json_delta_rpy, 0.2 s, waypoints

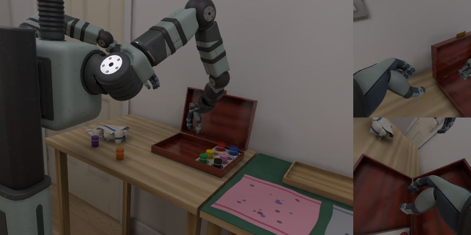R 471 -287 99, 1 -1 -100, 64 77 -1, 40, tips 13 12 105, 20 65 106, 5 65 105, -8 34 55. L 532 -54 227, -10 -61 -79, -99 15 1, 46, tips 13 -10 104, 18 -68 105, 4 -69 105, -10 -69 102. Base. Camera -526 -651 470, 87 39 -30, 43 -90 8

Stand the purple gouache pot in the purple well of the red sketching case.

{"right": {"position": {"x": -14.1, "y": 48.8, "z": 1.2}, "rotation": {"roll": 0.1, "pitch": 0.0, "yaw": 1.5}, "thumb": {"thumb_x": 0.1, "thumb_y": 0.1, "thumb_z": 0.0}, "index": {"index_x": 0.5, "index_y": 0.9, "index_z": 0.0}, "middle": {"middle_x": 0.0, "middle_y": 0.1, "middle_z": 0.0}, "ring": {"ring_x": 0.0, "ring_y": 0.0, "ring_z": -0.2}}, "left": {"position": {"x": -0.3, "y": 0.2, "z": -0.1}, "rotation": {"roll": 0.0, "pitch": -0.1, "yaw": 0.0}, "thumb": {"thumb_x": -0.1, "thumb_y": -0.3, "thumb_z": 0.0}, "index": {"index_x": 0.0, "index_y": -0.7, "index_z": 0.0}, "middle": {"middle_x": 0.0, "middle_y": 0.1, "middle_z": 0.0}, "ring": {"ring_x": 0.0, "ring_y": -0.3, "ring_z": 0.0}}, "base": {"forward": -0.1, "left": 0.0, "turn_left": 0.0}}
